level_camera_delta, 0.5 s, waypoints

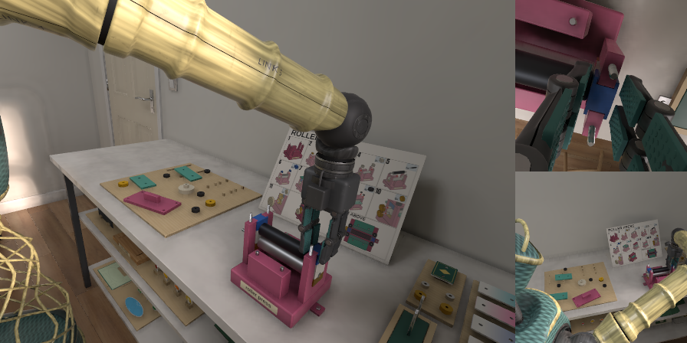R 136 295 426, 0 100 1, 73 1 -68, 30. Base. Camera 442, 2 35 94, 100 -7 0

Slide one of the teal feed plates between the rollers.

R475458542501488499557 B500500500
